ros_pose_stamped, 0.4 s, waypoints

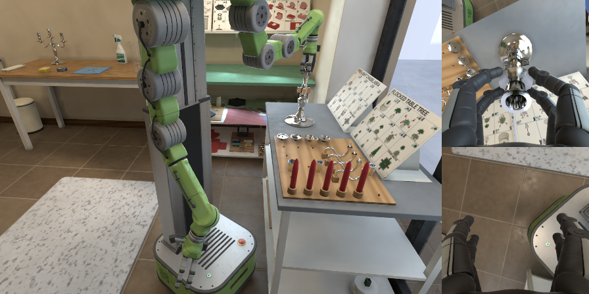R 170 -289 503, -20 -34 -92, -75 66 -8, 126, tips 18 -74 147, 18 74 147, -18 74 147, -18 -74 147. L 97 741 1028, 0 0 -100, -21 98 0, 38, tips 20 27 146, 18 -27 146, -18 -25 146, -18 27 146. Base. Camera 701 -674 1379, -57 66 -49, 76 65 -1
right_pose: {position: {x: 0.1702, y: -0.2885, z: 0.5027}, orientation: {x: 0.398, y: -0.895, z: 0.118, w: 0.165}}
right_gripper: {position: 0.1261}
right_thumb: {thumb_x: 0.0184, thumb_y: -0.0739, thumb_z: 0.1467}
right_index: {index_x: 0.0184, index_y: 0.0738, index_z: 0.1467}
right_middle: {middle_x: -0.0184, middle_y: 0.0737, middle_z: 0.1467}
right_ring: {ring_x: -0.0184, ring_y: -0.0737, ring_z: 0.1467}
left_pose: {position: {x: 0.0973, y: 0.7410, z: 1.0276}, orientation: {x: 0.105, y: -0.994, z: -0.001, w: 0.000}}
left_gripper: {position: 0.0380}
left_thumb: {thumb_x: 0.0202, thumb_y: 0.0268, thumb_z: 0.1459}
left_index: {index_x: 0.0184, index_y: -0.0272, index_z: 0.1462}
left_middle: {middle_x: -0.0184, middle_y: -0.0254, middle_z: 0.1459}
left_ring: {ring_x: -0.0184, ring_y: 0.0271, ring_z: 0.1461}
base: {forward: 0.0000, left: 0.0000, turn_left: 0.000}

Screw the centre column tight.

right_pose: {position: {x: 0.1702, y: -0.2885, z: 0.5027}, orientation: {x: 0.398, y: -0.895, z: 0.117, w: 0.165}}
right_thumb: {thumb_x: 0.0184, thumb_y: -0.0738, thumb_z: 0.1467}
right_index: {index_x: 0.0184, index_y: 0.0736, index_z: 0.1467}
right_middle: {middle_x: -0.0184, middle_y: 0.0736, middle_z: 0.1467}
right_ring: {ring_x: -0.0184, ring_y: -0.0736, ring_z: 0.1467}
left_pose: {position: {x: 0.0976, y: 0.7408, z: 1.0273}, orientation: {x: 0.099, y: -0.995, z: -0.001, w: 0.000}}
left_gripper: {position: 0.0441}
left_thumb: {thumb_x: 0.0203, thumb_y: 0.0304, thumb_z: 0.1451}
left_index: {index_x: 0.0184, index_y: -0.0299, index_z: 0.1464}
left_middle: {middle_x: -0.0184, middle_y: -0.0279, middle_z: 0.1462}
left_ring: {ring_x: -0.0184, ring_y: 0.0299, ring_z: 0.1459}
base: {forward: 0.0000, left: 0.0001, turn_left: 0.000}
